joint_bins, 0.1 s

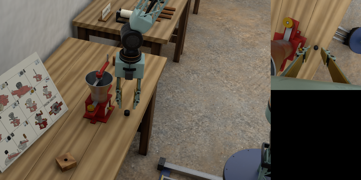R joints -23 55 99 0 26 -83, 774 310 71, 0 0 -100, -96 -27 0, 50. Torso joints 222. Camera 446 1470 1078, 20 -77 -61, -95 -29 6

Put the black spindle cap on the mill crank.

128 129 128 128 127 128 72 128
